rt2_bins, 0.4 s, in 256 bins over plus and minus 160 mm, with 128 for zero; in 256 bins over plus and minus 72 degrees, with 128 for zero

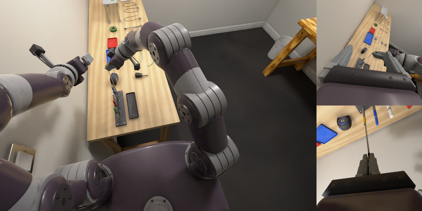R 577 112 277, 24 64 -73, -94 34 -1, 7. L 473 195 416, 86 0 -51, 18 -94 29, 94. Camera 7 -14 825, 48 -11 -87, -22 -98 0

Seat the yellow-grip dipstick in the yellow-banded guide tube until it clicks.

0 132 134 120 128 128 128 242 128 128 128 128 128 128 0
